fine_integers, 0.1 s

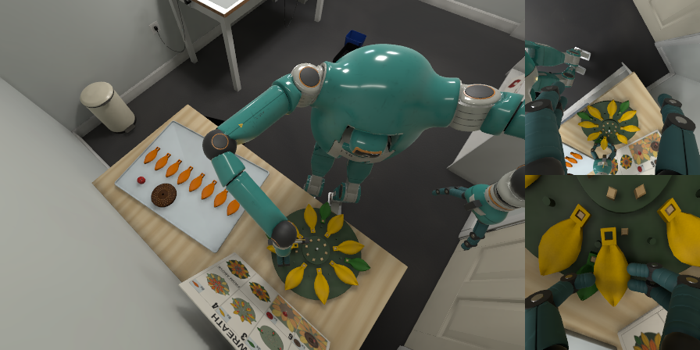R 500 -206 806, 0 0 -100, 95 30 0, 40, tips 0 -30 130, 12 26 130, -12 27 130. L 359 223 1059, 0 1 -100, 93 36 0, 126, tips 0 75 145, 12 -74 147, -12 -74 147. Base. Camera 640 -198 1711, -40 -14 -90, -24 97 -5
49976,-20599,80550,18584,25316,-53,3960,0,-3032,12966,1151,2588,13042,-1152,2689,13032,35865,22337,105863,-17663,-25881,-78,12610,0,7514,14544,1151,-7408,14653,-1151,-7408,14653,0,0,0

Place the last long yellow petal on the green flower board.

50267,-20524,80551,18569,25277,-82,2498,0,-2747,12794,1151,2334,12932,-1152,2422,12953,35866,22337,105864,-17662,-25882,-79,12610,0,7514,14544,1152,-7408,14653,-1152,-7408,14653,4,3,0
